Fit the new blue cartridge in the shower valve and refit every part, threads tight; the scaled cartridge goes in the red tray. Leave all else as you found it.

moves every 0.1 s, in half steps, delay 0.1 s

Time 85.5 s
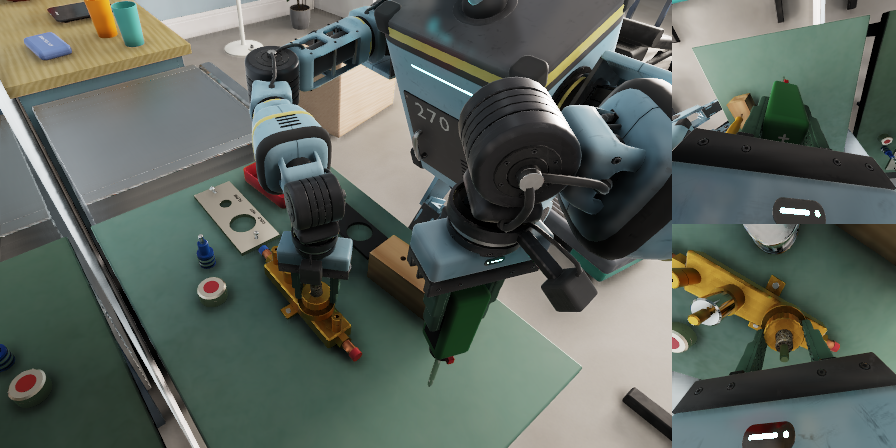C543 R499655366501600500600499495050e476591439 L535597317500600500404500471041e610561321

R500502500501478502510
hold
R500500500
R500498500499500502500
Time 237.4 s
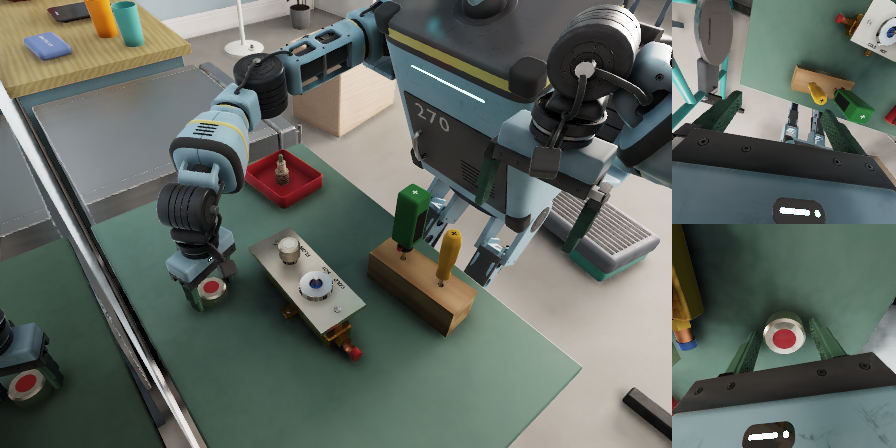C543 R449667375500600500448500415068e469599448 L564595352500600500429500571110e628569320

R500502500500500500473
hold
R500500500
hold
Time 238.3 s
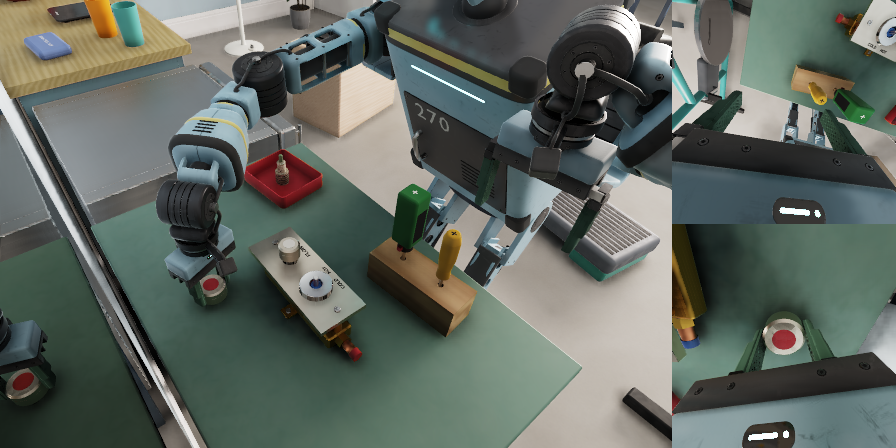C543 R450663375500600500447500415051e468598449 L564595352500600500429500571110e628569320

R526410495500514500500
R544408490500516500500
R562420486500516500500
R580438483500516500500
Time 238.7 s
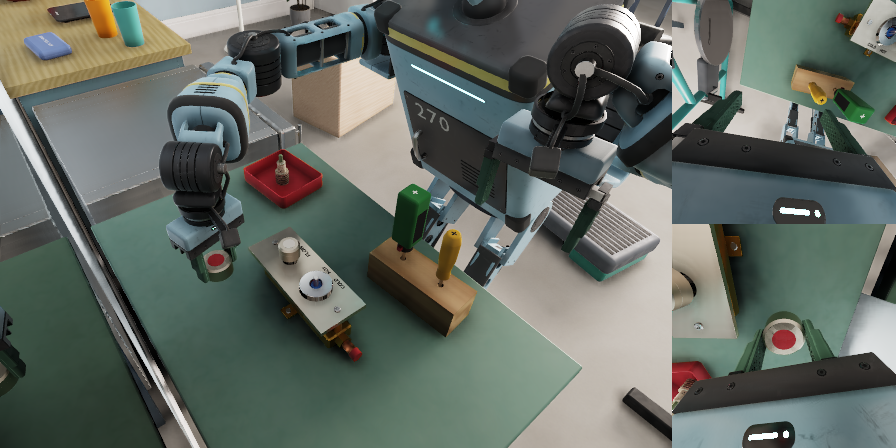C543 R459643373500600500437500422051e466586450 L564595352500600500429500571110e628569320

R593452480500516500500
R599470480500516500500
R601484480501516498500
R602498478501516498500e527490470
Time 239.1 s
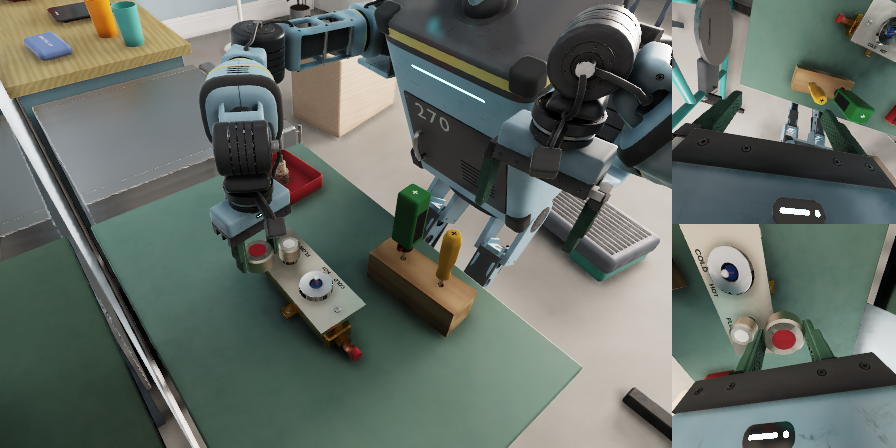C543 R477636370499600500429500430051e469582447 L564595352500600500429500571110e628569320

R597504479500514500500
R577508484500512500500
R553510490500508500500
R526506495498504499500
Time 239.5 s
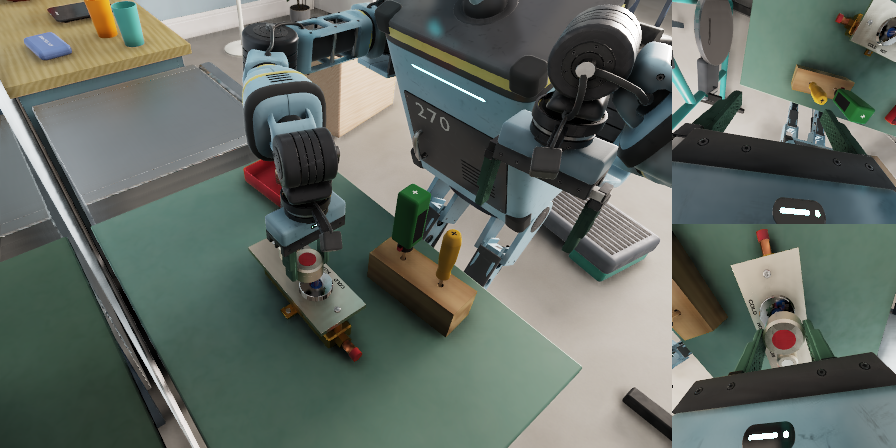C543 R496637366500600500422500437051e475581441 L564595352500600500429500571110e628568320

hold
L500500500
hold
R500502500
R500512500
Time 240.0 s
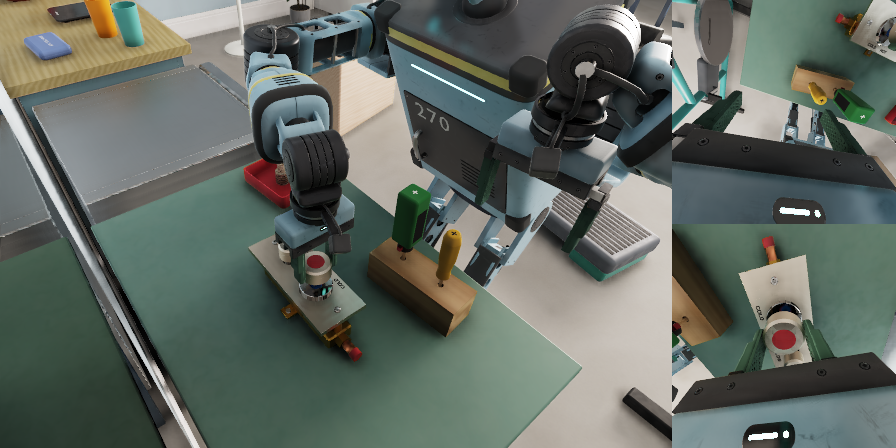C543 R498637366500600500421500438051e476581440 L564595352500600500429500571110e628569320

R500522500
R501528498
R501530498
R500530500
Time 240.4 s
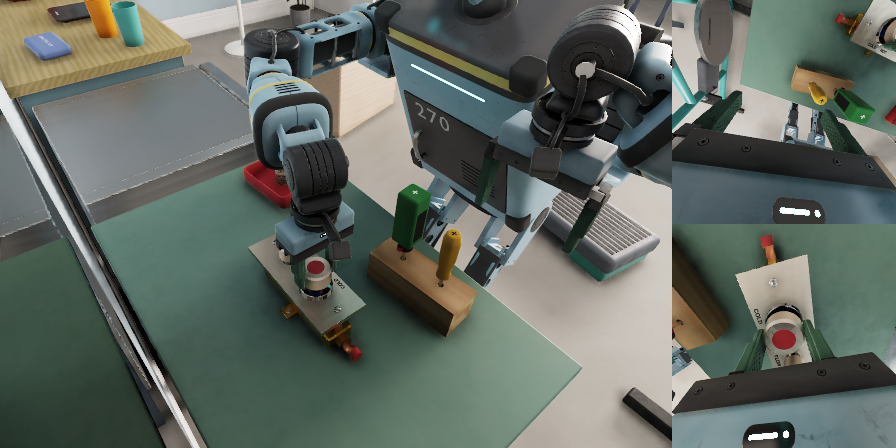C543 R499642366500600500422500438051e476584439 L564595352500600500429500571110e628569320

R500526500
R500530500
R500534500
hold
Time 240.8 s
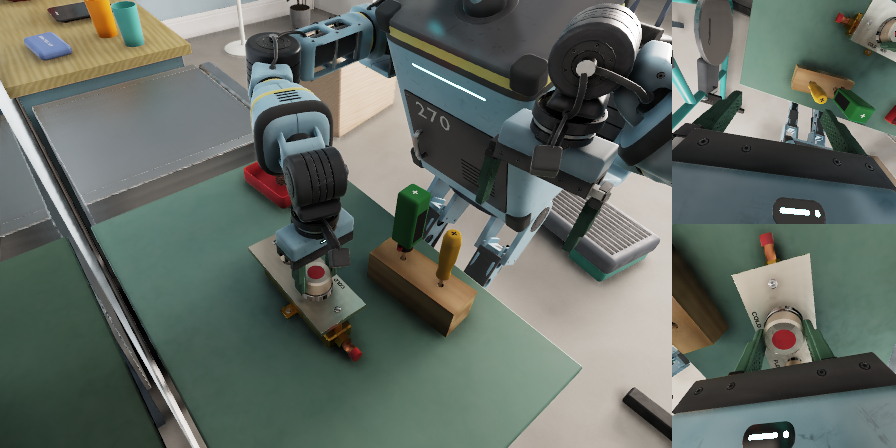C543 R499643366500600500421500438051e476585439 L564595353500600500429500571110e628568320

hold
hold
R500518500
R500504500
R500500500
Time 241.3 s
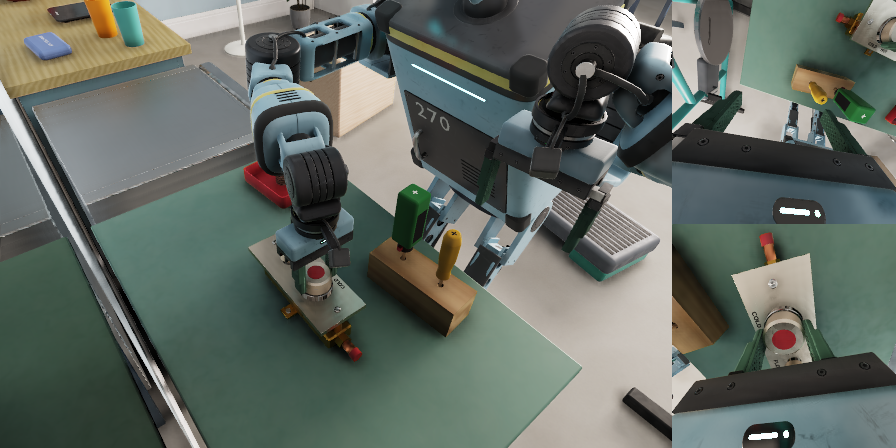C543 R499643366500600500421500438051e476585439 L564595352500600500429500571110e628569320

R500500500500500500517
hold
hold
hold
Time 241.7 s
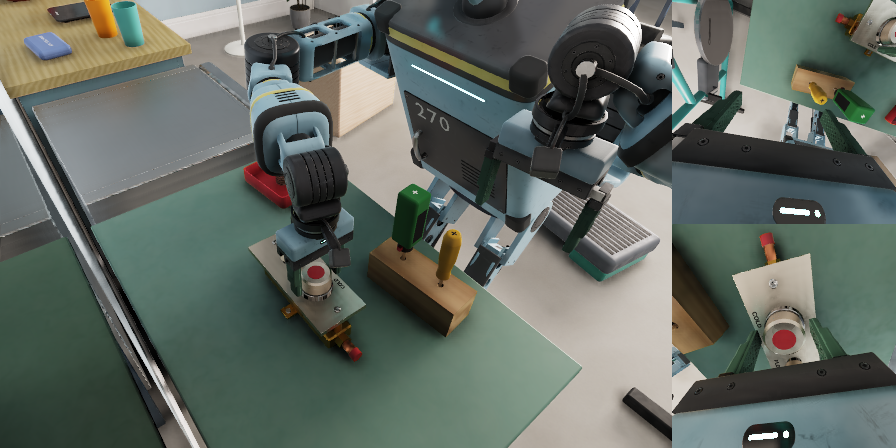C543 R499643366500600500422500438068e476585439 L564595352500600500429500571110e628569320

hold
hold
R500484500
R500466500
R499442504
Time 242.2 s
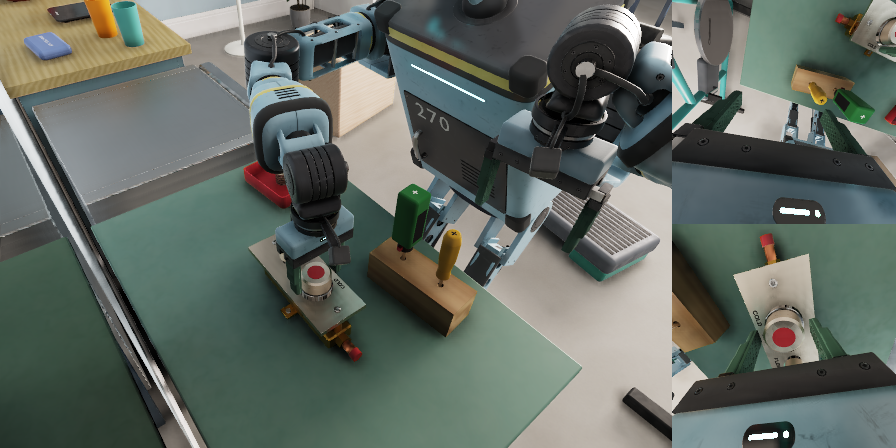C543 R498640366500600500421500438068e476583439 L564595352500600500429500571110e628568320

R493428509500500500519
R480424526
R470432541500500500531
R461440549
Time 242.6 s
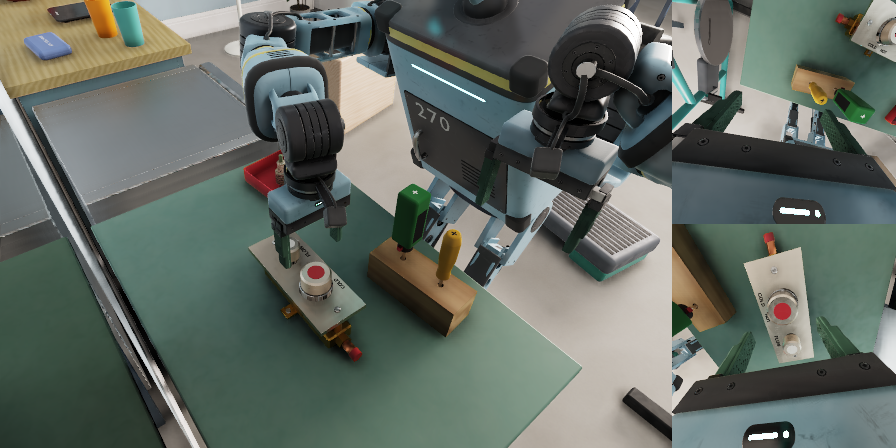C543 R496626370500600500421500438093e474576442 L564595352500600500429500571110e628569320

R462448548501500498510
R471462536
R481474524502500501500
R491488510
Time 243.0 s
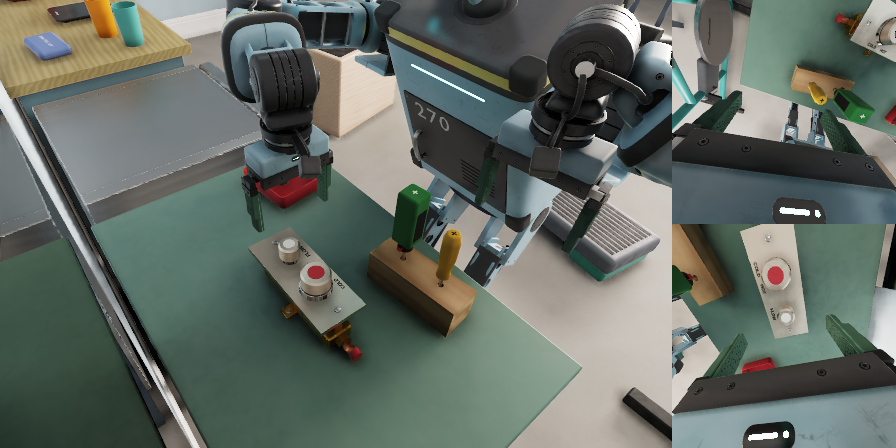C543 R488615379500600500422500438110e467570453 L564595352500600500429500571110e628569320

R497496503
hold
hold
hold
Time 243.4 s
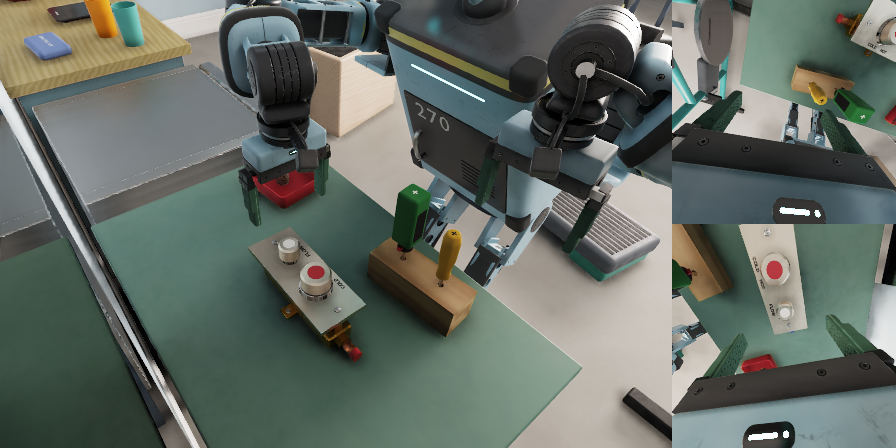C543 R488615379500600500421500438110e467570453 L564595352500600500429500571110e628569320

hold
hold
hold
hold
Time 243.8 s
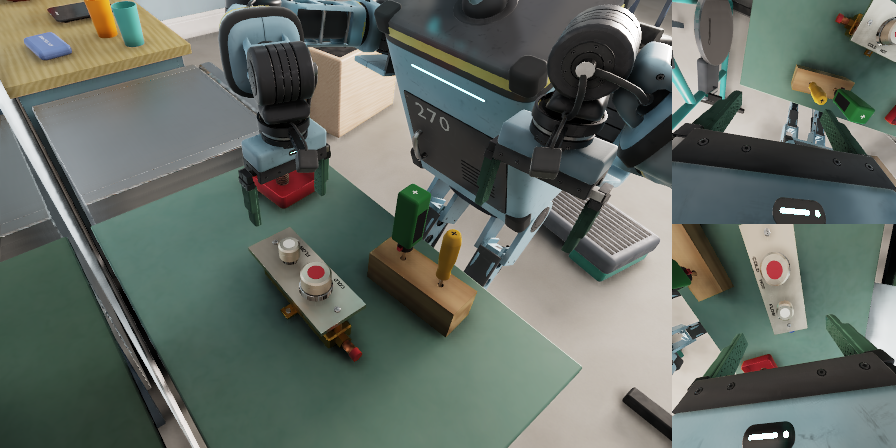C543 R488615379500600500421500438110e467570453 L564595352500600500429500571110e628569320

done
